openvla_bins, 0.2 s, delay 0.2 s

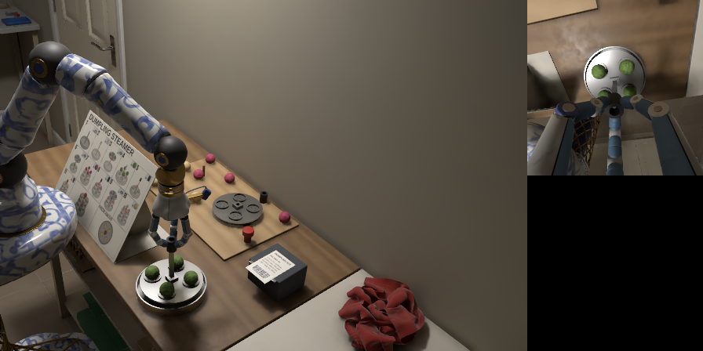R -227 160 1254, -8 84 54, 0 54 -84, 20, tips 0 -18 146, 15 8 146, -16 9 146. Base. Camera 1861, 9 -84 -53

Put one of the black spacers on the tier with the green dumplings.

126 144 138 128 128 128 9 128 128 128 128 128 128 128 128 128 128 128 128
